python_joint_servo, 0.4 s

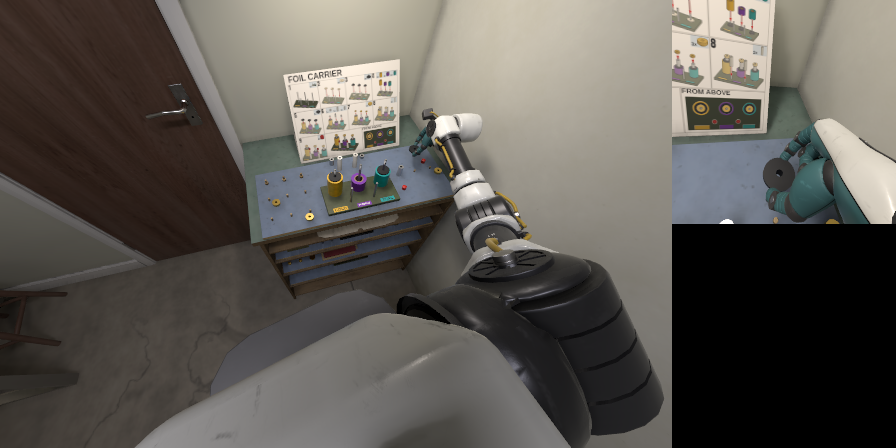R joints 26 43 62 42 -52 27, 544 -587 90, 24 28 -93, 77 -64 0, 22, tips 15 21 124, 15 72 126, 7 45 63, -10 42 57, -22 42 51. Torso joints 404. Base. Camera 58 -35 672, 47 -22 -86, -42 -91 0
arm.servo_j([0.462, 0.753, 1.081, 0.737, -0.911, 0.473])
arm.gripper.move(0.022)
arm.move_thumb(0.015, 0.021, 0.124)
arm.move_index(0.015, 0.072, 0.126)
arm.move_middle(0.007, 0.045, 0.063)
arm.move_ring(-0.010, 0.042, 0.057)
arm.move_little(-0.022, 0.042, 0.051)
torso.move(0.404)
base.move(0.000, 0.000, 0.000)

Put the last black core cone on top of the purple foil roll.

arm.servo_j([0.432, 0.850, 1.288, 1.000, -1.090, 0.264])
arm.gripper.move(0.007)
arm.move_thumb(0.016, 0.032, 0.122)
arm.move_index(0.016, 0.059, 0.122)
arm.move_middle(0.007, 0.045, 0.062)
arm.move_ring(-0.010, 0.043, 0.056)
arm.move_little(-0.021, 0.042, 0.051)
